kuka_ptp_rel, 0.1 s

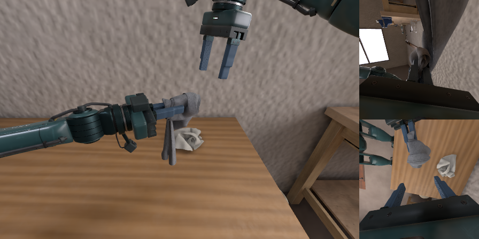R joints 123 12 -97 48 -56 108 -73, 523 -84 1217, -6 14 -99, 90 43 1, 75. L joints 88 52 -89 118 11 0 64, 480 5 1131, 40 -91 0, 89 39 23, 7. Torso joints 364. Base. Head 0 31. Camera 119 0 1315, 85 0 -52, 0 -100 0

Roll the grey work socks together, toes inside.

L: PTP_REL {A1 -0.23, A2 0.00, A3 0.19, A4 -0.02, A5 -3.27, A6 0.05, A7 -3.54}
L: GRIP(5.0)
